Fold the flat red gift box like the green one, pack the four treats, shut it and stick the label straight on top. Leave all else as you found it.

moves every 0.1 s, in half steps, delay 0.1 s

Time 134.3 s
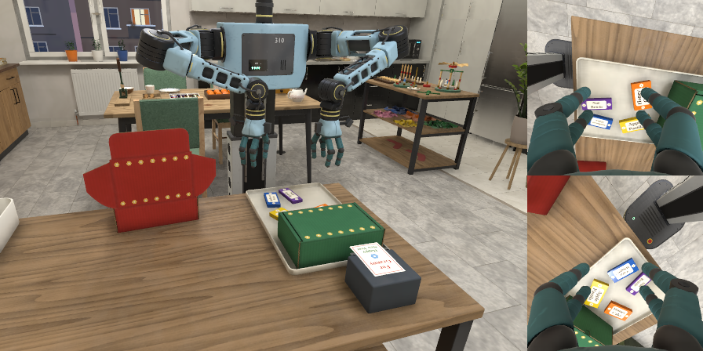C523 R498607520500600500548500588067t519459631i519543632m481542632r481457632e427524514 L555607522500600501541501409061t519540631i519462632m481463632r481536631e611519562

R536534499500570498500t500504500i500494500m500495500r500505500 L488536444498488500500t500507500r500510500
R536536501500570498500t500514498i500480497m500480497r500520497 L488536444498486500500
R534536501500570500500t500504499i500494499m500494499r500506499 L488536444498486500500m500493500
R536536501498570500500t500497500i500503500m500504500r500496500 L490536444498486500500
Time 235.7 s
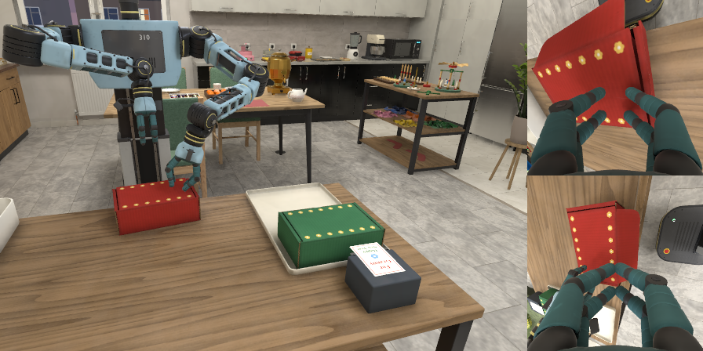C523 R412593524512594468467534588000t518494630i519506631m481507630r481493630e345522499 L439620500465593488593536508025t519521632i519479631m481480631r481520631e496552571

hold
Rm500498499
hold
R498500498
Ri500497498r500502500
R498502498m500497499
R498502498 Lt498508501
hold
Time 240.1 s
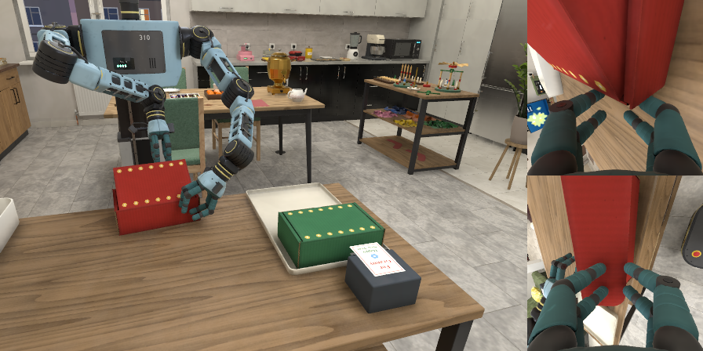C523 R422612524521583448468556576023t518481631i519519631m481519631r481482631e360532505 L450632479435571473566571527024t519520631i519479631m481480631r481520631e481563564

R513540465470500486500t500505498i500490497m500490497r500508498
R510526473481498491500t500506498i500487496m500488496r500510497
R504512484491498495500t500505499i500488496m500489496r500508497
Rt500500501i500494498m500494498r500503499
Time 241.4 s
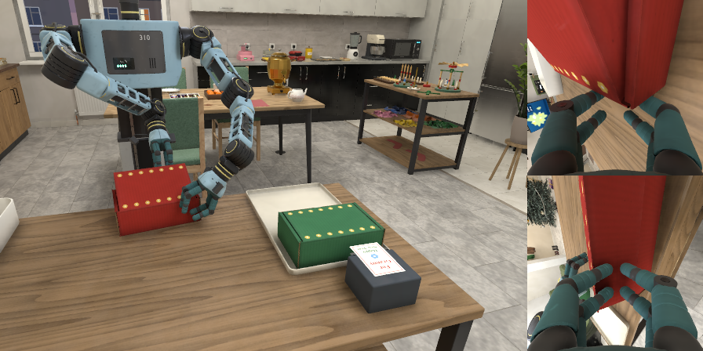C523 R424615518528571435473571565009t519490628i519515630m481515630r481490628e364535507 L450632478435571473565571527024t519520631i519480631m481480631r481520631e481563564

Rt500493503i500501500r500493503
Li500499499
Ri500501500 Lt500498500
Rr500490504
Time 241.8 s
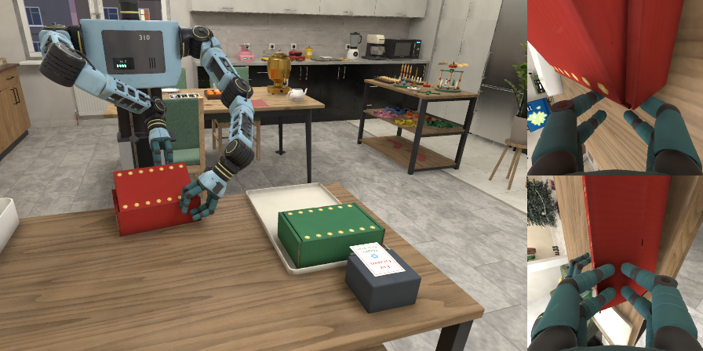C523 R425614516528570435473571565007t519492627i519516631m481516630r481493627e364534507 L450632478435571473565571527024t519521631i519481631m481480631r481520631e480563564

hold
R503502490t500495503i500494499m500494499r500496503 Lt500505500i500492500m500494500r500506500
R501494496502500502500t500502500i500482493m500481493r500508498 L494492503500500500500t500520500i500477500m500482500r500518500
R497484506506498503500t500511495i500469484m500469484r500520489 L490484499t500527499i500469499m500479500r500521500
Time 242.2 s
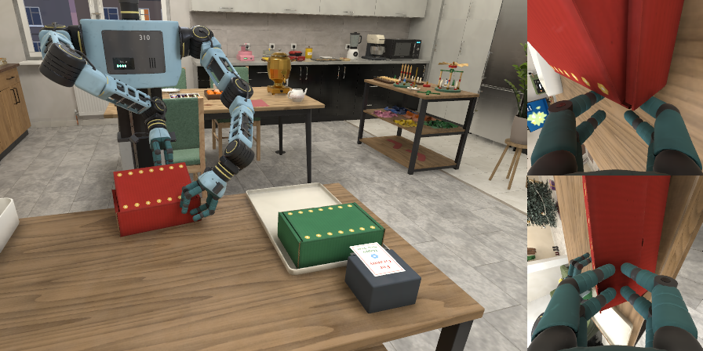C523 R425614516527570435473571565004t519493627i519514630m481514630r481495626e364534507 L450632478435571473565571527026t518522631i519480630m481477631r481523631e480563563

R494476515508498503500t500513493i500469481m500469481r500523486 L489478494t500526498i500467499
R491472523508498503500t500513493m500471481r500523485 L489476492498500500500t500518497i500475497
R490472525509498505500t500514493i500474482m500471481r500524484e497478495 L489476492496500499500t501510498i500497500
R492470525511498506500t500496505i500502504m500501503r500495505 L489478492494502497500t500498501i500507502
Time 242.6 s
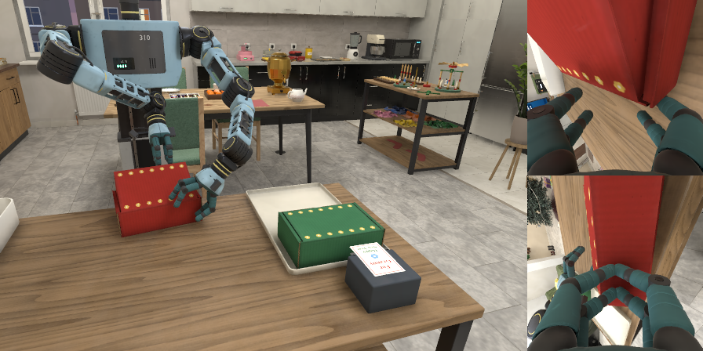C523 R425610519527573438471568568000t519495626i519505627m481506628r481497626e363532506 L449629477435571473565571527088t518551629i519447629m481459631r481541631e481562564

R493470521515498506500 L487478494492504497500t500491502i500511502
R495470522517500506500t500497504i500501503m500499502r500497504 L486480496492508497500t500490502
R495470520519500509500t500503501i500497501m500496501r500502502 L484480500489512494500t500493501
R495474520517500508500t500503499i500496499m500497499r500503499 L483484504487516494500
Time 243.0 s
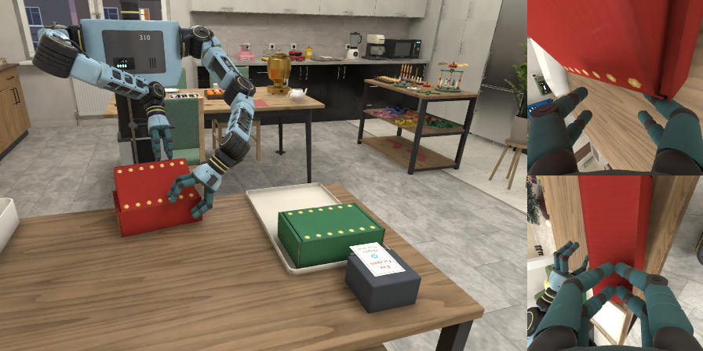C523 R424605522525580445468560573000t519491631i519507631m481507631r481492631e361528505 L447625475435571472567571522071t519544631i519457631m481458631r481542631e482561564

R496482512511500506500t500513493i500480489m500481489r500519489 L487488504489512494500
R497492506506500503500t500520489i500470481m500471481r500529482
Rt500513494i500480489m500480489r500519490
Rt500505498i500490495m500491496r500509496
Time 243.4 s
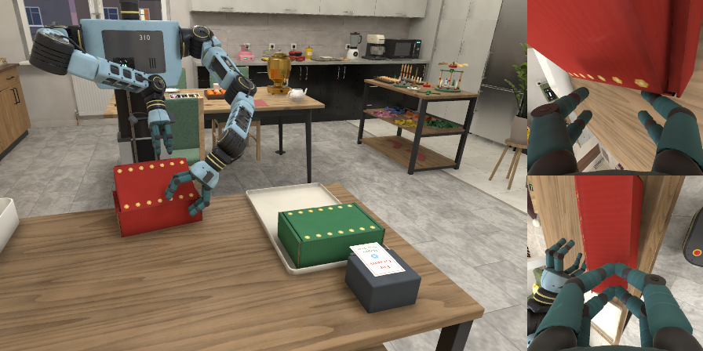C523 R423602524522584450466554577000t519495630i519505631m481505630r481495630e360527504 L445623476436571472571570513068t519542631i519457631m481458631r481542631e483561565

Rt500501499i500496498m500497498r500503498
R497504504502500500500t500501499i500496498r500503498 L493496507492508497500
R497512508506500503500i500496498r500503498 L486492512483518492500
R497520508508500503500t500502499m500496498 L481490518475526488500
R497524508508498503500i500496498 L479488519473528488500
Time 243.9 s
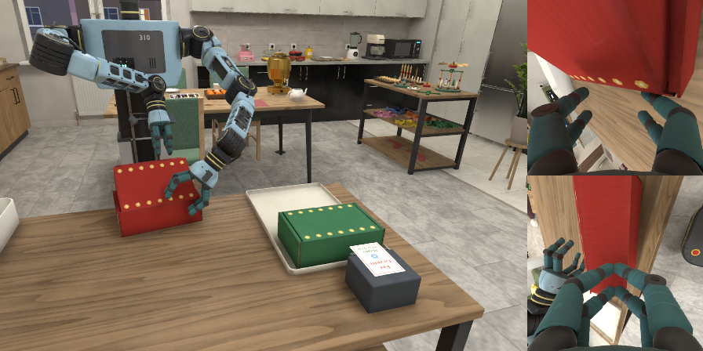C523 R423603525521585452466553578000t519493630i519505631m481506631r481493630e360527504 L444623476436571471572569507068t519542631i519457631m481458631r481542631e484561566

R497530504500498500500t500502499 L481490518477526491500
R500536500490498497500 L486492512481520493500
R503542492481500491500 L491496507488512496500
R506542485475500488500 L495496505494506497500
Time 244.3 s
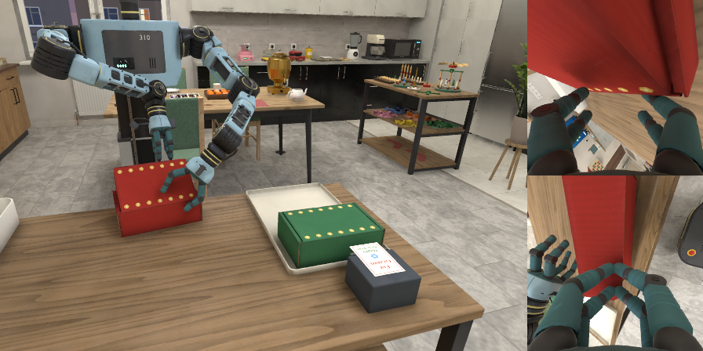C523 R423608525521585452465552578000t519493630i519505631m481506630r481493630e360530505 L441621479436571471576564486068t519542631i519457631m481458631r481542631e486562568

R509538479477500489500
R510532471481500491500 L498498502
R513526465491500495500t500502499m500497498
R515522462498500498500i500497498
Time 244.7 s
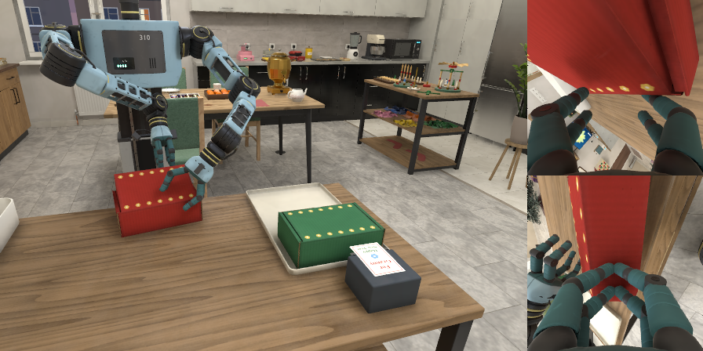C523 R425615521526577442468564570000t519493630i519505631m481506630r481493630e364535507 L441621480436571471576562482068t519542631i519457631m481458631r481542631e487562569

R510514469502500500500t500509496i500485492m500485492r500514493
Rt500518490i500471480m500471481r500526483
R501502492t500525484i500463470m500462470r500534473
Rm500463471 Lt501498500
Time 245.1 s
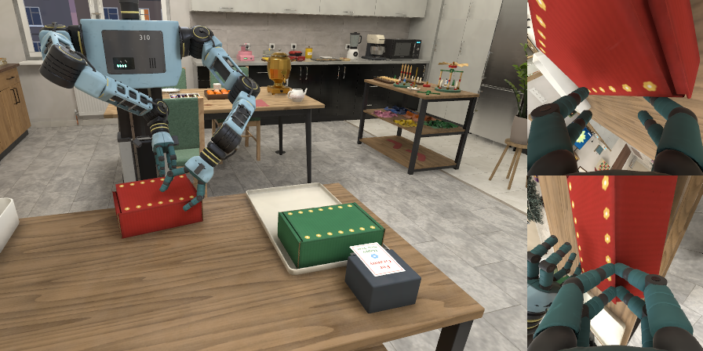C523 R427618517526577441468564570000t519495629i519505630m481506630r481496629e364535507 L441621479436571471576562482070t518544631i519457631m481458631r481542631e486562569

Rm500463471r500533474 Lt501497500
R501498496t500523485
R498488502502500500500t500518489i500470478m500469478r500527481
R493474509t500504498i500488493m500487493r500509495
R490462517506500503500t500490501i500508500m500507500r500490501 Lt501497500
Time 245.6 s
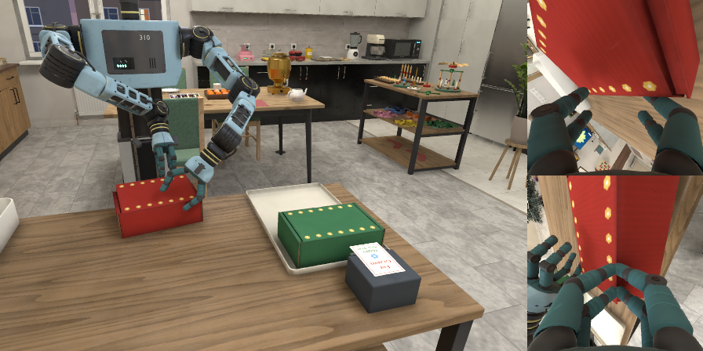C523 R427618516526577442468564570000t519495629i519505630m481506630r481497629e363535507 L441621479436571471576562482069t518543631i519457631m481458631r481542631e486562569

R486458524506500503500t500487502i500513501m500511501r500486502 L496498501502498500500
R486458526509498505500m500511501 L498498502502496502500
R484460528511498506500 L498498500502496502500
R484462528513500506500t500499501 L500498498504496503500
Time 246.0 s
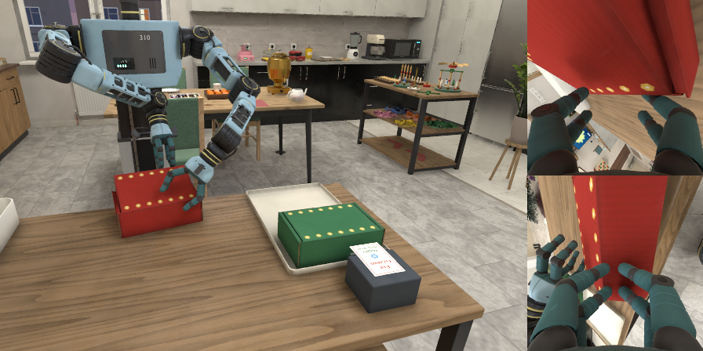C523 R426611520525579445467561572014t519484631i519514631m481514631r481486630e362531505 L441621479436571471576562483068t519542631i519457631m481458631r481542631e486562569

R486464530513500506500i500501500m500501500 L501498496504496501500
R489474523509500505500t500501500 L501498496502496500500
Ri500499500m500499500r500500501 Lt499500500
Rr500501500 L500498502500498500500t499501500
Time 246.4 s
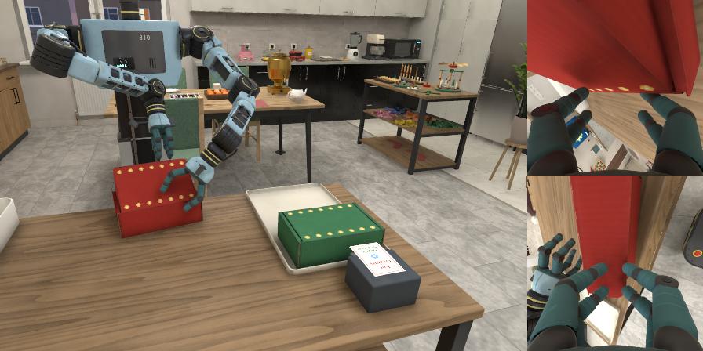C523 R423605525522585452464553577018t519483631i519517631m481517631r481483631e360528504 L442621478436571471576563486067t519540631i519457631m481458631r481542631e486562568

Rt500501500
Ri500499500m500499500r500501500 Lt500501500
Lt500501500
hold
L496498501
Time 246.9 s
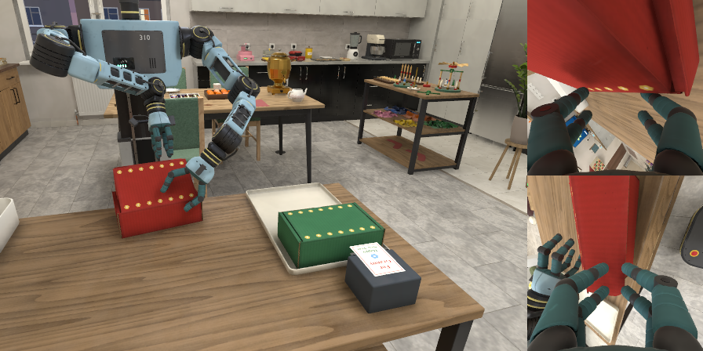C523 R423604525522585452464553577016t519484631i519516631m481516631r481484631e360528504 L442621478436571470576564487068t518542631i519457631m481458631r481542631e486562568

R497498504
hold
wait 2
R496508501
R496516501 L495498503
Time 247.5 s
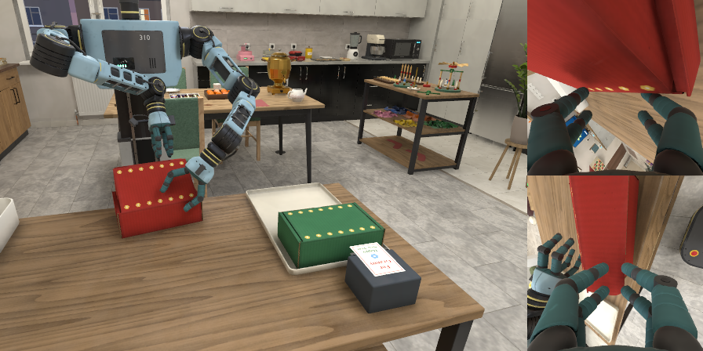C523 R423604525522585452464553577016t519484631i519516631m481516631r481484631e360528504 L442621478436571470576564487068t518542631i519457631m481458631r481542631e486562568

R496524501498500498500 L495498505498502500500
R498524502494500497500
R498522498485500492500
R501518494473500488500 L497498504
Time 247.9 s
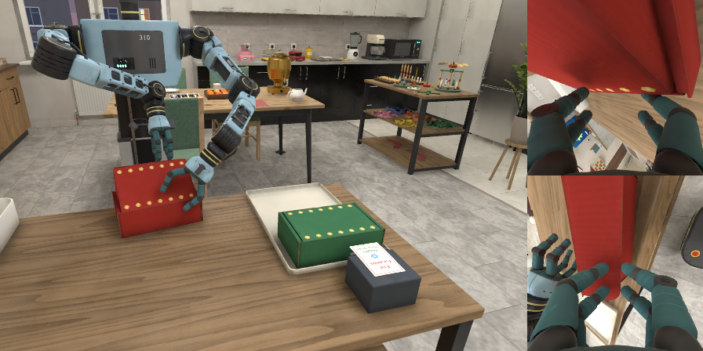C523 R423608525523583450465555576016t519484631i519516631m481516631r481484631e361531505 L441621479436570470576563486068t518542631i519457631m481458631r481542631e486562569

R503518492466500485500
R504520488464500483500
R506522487464500483500
R506522485466500483500e527536524
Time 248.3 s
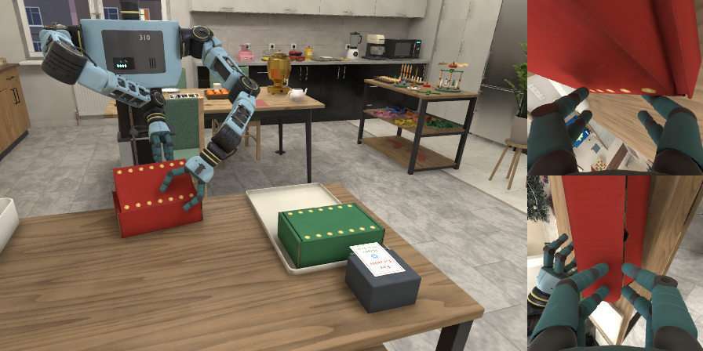C523 R424612523530570435471572563016t519484631i519517631m481517631r481484631e367535509 L441621479436570470576563486069t518542631i519457631m481458631r481542631e486562569

R509522481474500486500e510544518
R509522477
R510518471502500502500 Lt501499500
R510512469515500508500t500499500
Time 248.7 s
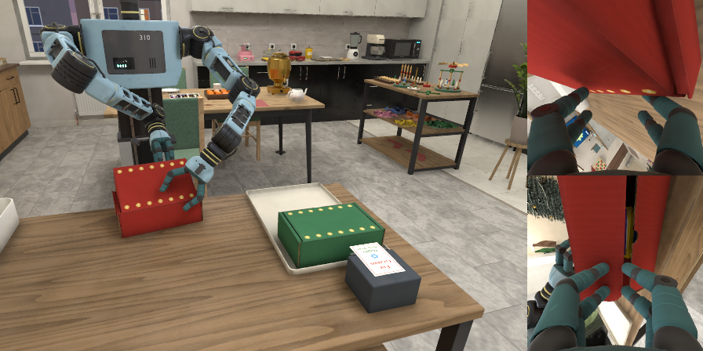C523 R425615520534558426476582552016t519485631i519517631m481516631r481485631e369540511 L441621479436570470576563485069t518543631i519457631m481458631r481542631e486562569

R507506477515500508500r500498501
hold
R501500496504500501500t500498501r500497501
Rt500497501
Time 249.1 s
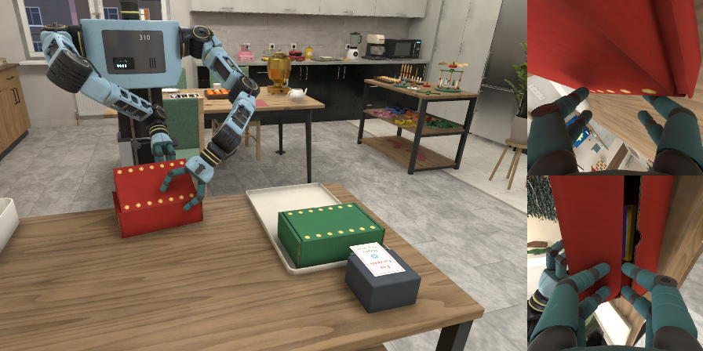C523 R427617516532563430473577557015t519485630i519516631m481516631r481486631e366539509 L441621479436570470576563485069t519543631i519457631m481458631r481542631e486562569

R498500498502500500500
Rr500496501
Rt500497501
Lt500498500
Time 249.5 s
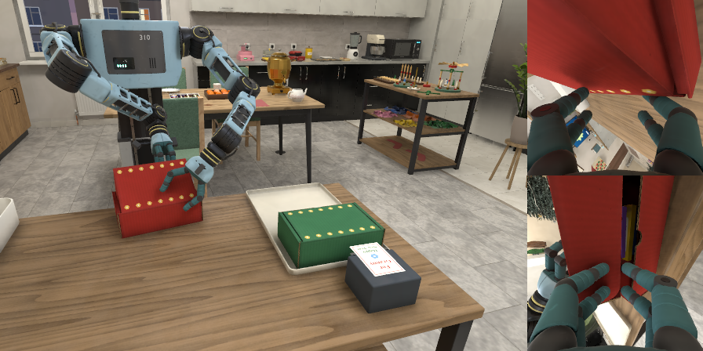C523 R427617516532564430473577558015t519485631i519516631m481516631r481485631e366539509 L441621479436570470576563485069t519543631i519457631m481458631r481542631e486562569

hold
R498500500r500497501 L497500504500500498500
R498508502 L495500505493508495500
R497516504 L495500509485516492500
R497520506 L494500513481520491500
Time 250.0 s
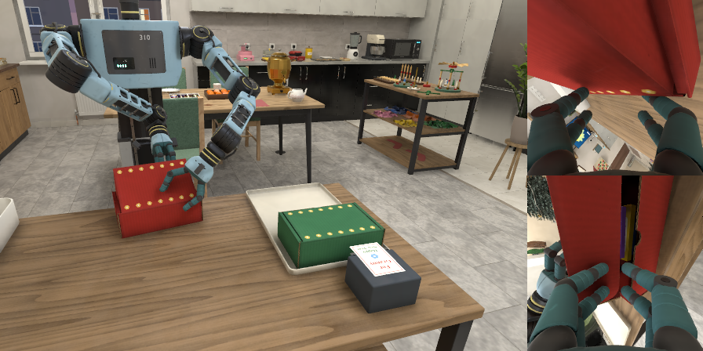C523 R427618517532564430473577558016t519484631i519516631m481516631r481484631e366539509 L441621479436571470577562482068t518542631i519457631m481458631r481542631e487562569

R495522505t500498501r500497501 L496500512483518492500
R495524507 L496500512485516494500
R495524507e493526505 L497500510487514494500t501499500
R495524507r500498501e489530505 L497500510487514494500
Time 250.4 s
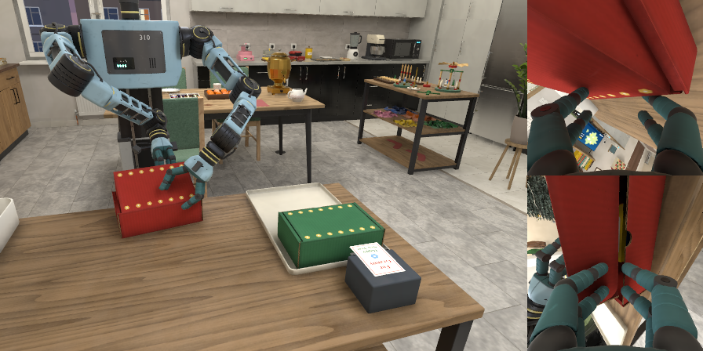C523 R427622518532564430473577558017t519483631i519516631m481516631r481483631e367542510 L441621481436571470576555467068t518541631i519457631m481458631r481542631e487563571

R495522507e487532504 L497502510489514494500
L497502508493510495500i500501500
R498506502t500499500
hold
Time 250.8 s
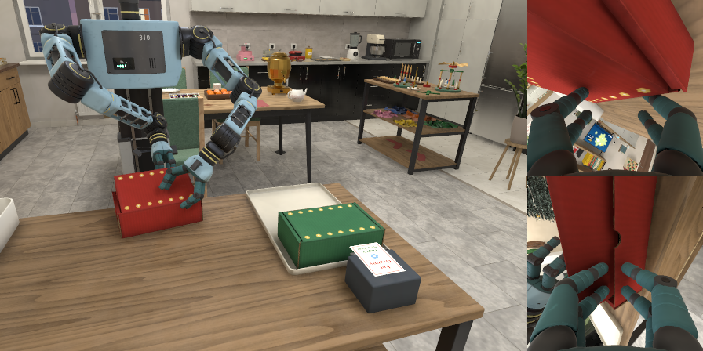C523 R426625519532564430473577558017t519484631i519516631m481516631r481484631e365547511 L440621482436571470575550457068t519542631i519457631m481458631r481542631e488563572

Rr500498501
hold
R498498502 L497500504498502500500i500502500
R494492511506500503500 L499502506494506497500
R489482523511500506500 L499504508491510495500t499500500
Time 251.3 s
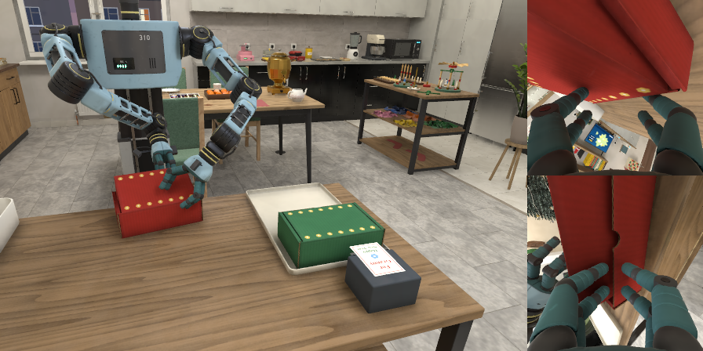C523 R426625519532564431473577558016t519484631i519516631m481516631r481484631e365547511 L440621482436570470575550456068t519542631i519457631m481458631r481542631e488563572

R484474528517500508500r500497500 L501508508489514492500
R480470527521500509500t500499500r500499500 L501510508487516492500
R477466519521500509500t500501500r500501499 L499510508487514494500
R474464511523500509500 L499510508487514494500i500503501
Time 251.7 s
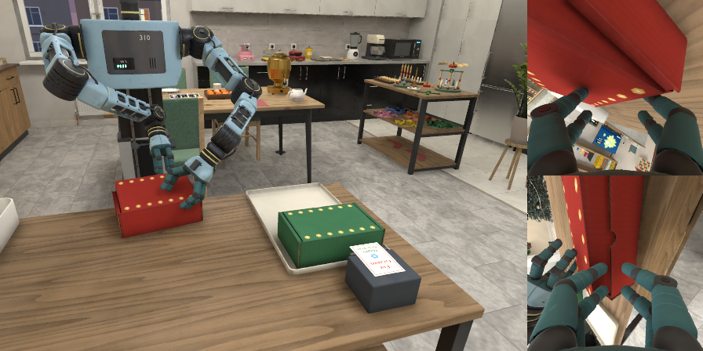C523 R423621523529572438469569566018t519482631i519516631m481516631r481482632e363544509 L441623483436571470573544447068t518541631i519457631m481458631r481542631e488564572

R471462504523500511500 L499510506487514494500
R473464502521500511500r500501500 L499510506489512494500
R482474501513500506500 L497508504493508495500i500503500
hold
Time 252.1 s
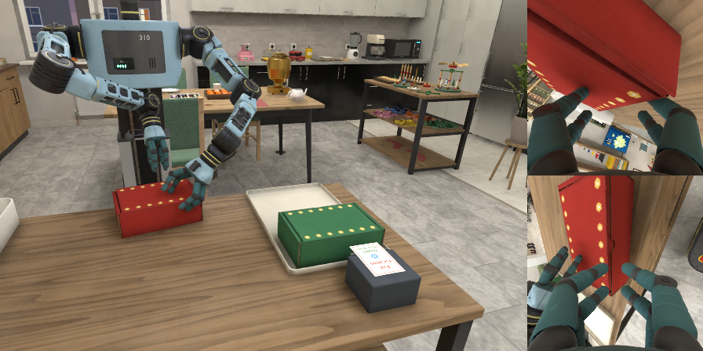C523 R419615524525582448465558574017t519484631i519516631m481516631r481483631e357539505 L440625484436570470569538439068t518541631i519457632m481458631r481542631e488565573

hold
L500500502i500503500
L500500502498500500500
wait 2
R491470493504506501500t500496500i500504500m500504500r500496500 L510460497497500494500t500494500i500507500m500505500r500494500e520476499
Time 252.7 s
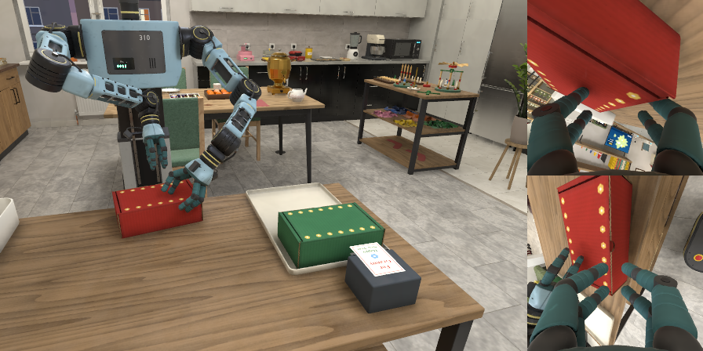C523 R418614524524583449465556575017t519484631i519516631m481516631r481484631e355538504 L440625484436570470569537438068t518541631i519458631m481458631r481542631e488565573

R486442482506516499500 L525422493494502487500t500488500i500512500m500511500r500488500
R492432469513534496500 L541400481486504472500t500488500i500512500m500512500r500488500
R502444460517550492500 L552408475478506458500t500488500i500512500m500512500r500488500
R511462453524564489500 L561422466471508447500t500488500i500512500m500512500r500488500
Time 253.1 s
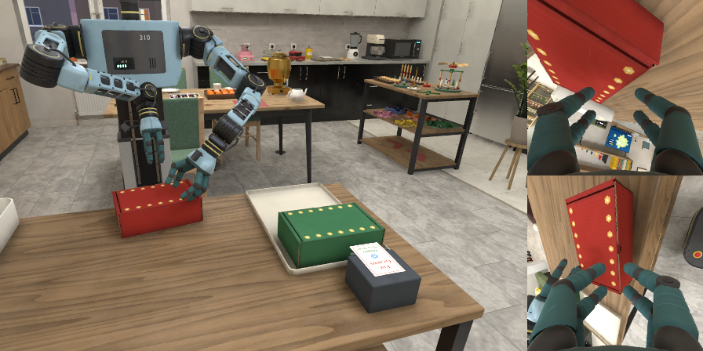C523 R417605521519585451476553582024t519480631i519520631m481520631r481480631e350534502 L446613482443575467572525435046t518530631i519468631m481468631r481532631e495557574

R515474450526570487500 L566434463470508443500t500497499i500505499m500505499r500495499
R517480448526574487500 L566440461468508441500t500486496i500522493m500522493r500478493
R519482448526574487500 L564444462468508441500t500496499i500507498m500507498r500494498
R519484450526574487500 L564446462468508439500t500485495i500522492m500522492r500478492
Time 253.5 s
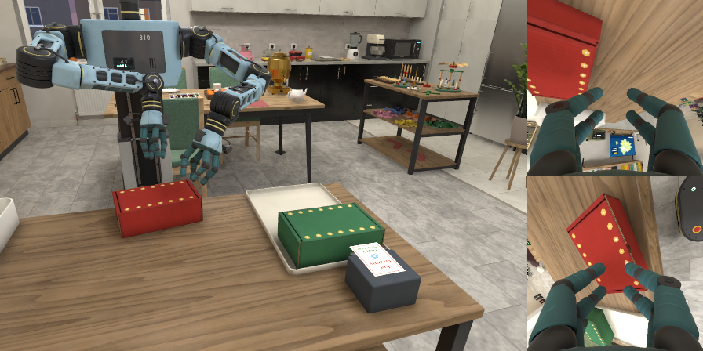C523 R419601513507591458511541591024t519480631i519520631m481520631r481480631e349536501 L457603476466583456571493430027t518522630i519478630m481478630r481522630e498551573

R519484450526572487500 L564448462468508439500t500504502i500496503m500496503r500504503
R519486450526572487500 L564450462468508439500t500505502i500493503m500493503r500507503
R519488450526572487500 L564452462466508439500
R519488450526572487500 L564452462466508439500m500494502
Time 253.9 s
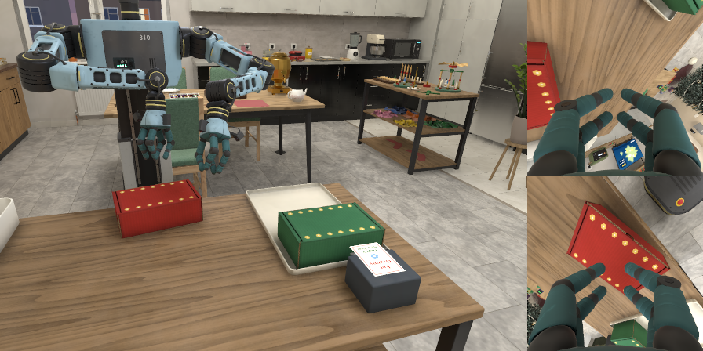C523 R423598504498596474554524581024t519480631i519520631m481520631r481480631e349539502 L469593468494580441558454432014t518517630i519487629m481486629r481514629e500546573

R519488448526572487500e511506506 L564452462466508441500
R519488448526574485500e514502504 L564454462468508441500
R517488452524570487500 L562458464470506443500
R511490467518548490500 L542472476478504458500
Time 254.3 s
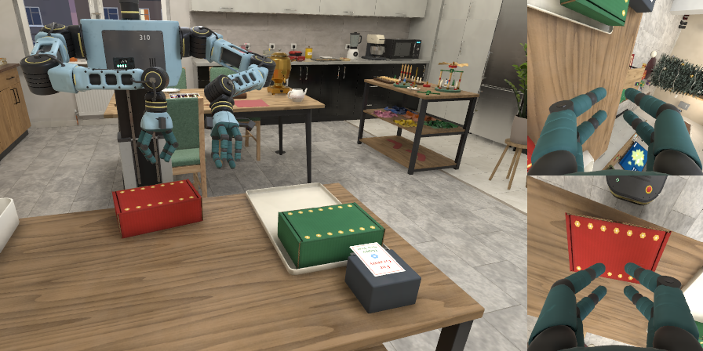C523 R427597494497600494588505546024t519480631i519520631m481520631r481480631e352540503 L483584460519562424528422444023t518520631i519481631m481480631r481520631e501544573

hold
hold
L497498504
hold
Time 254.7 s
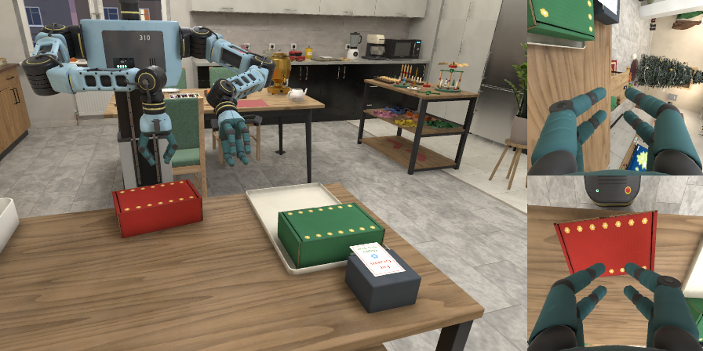C523 R428596490500600501595500532024t519480631i519520631m481520631r481480631e353540504 L488581457526553419516415450023t518520631i519481631m481480631r481520631e501544573

L498498502
B502505499
B504514499
B507524498
